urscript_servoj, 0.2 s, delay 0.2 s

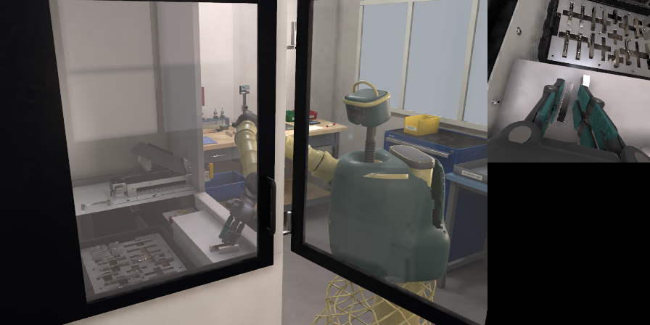R joints 120 13 75 112 85 69 88, 652 189 210, 48 12 -87, 24 -97 0, 27. Torso joints 544. Base. Camera 750 1699 961, -10 -95 -29, -99 11 -1
servoj([2.1023, 0.2272, 1.3136, 1.9531, 1.4776, 1.2074, 1.5287])
rq_move(194)
set_torso([0.544])
set_base([0.000, 0.000, 0.0000])

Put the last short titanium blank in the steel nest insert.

servoj([2.0749, 0.2184, 1.2831, 1.9554, 1.4338, 1.1842, 1.5516])
set_base([0.000, 0.000, -0.0002])
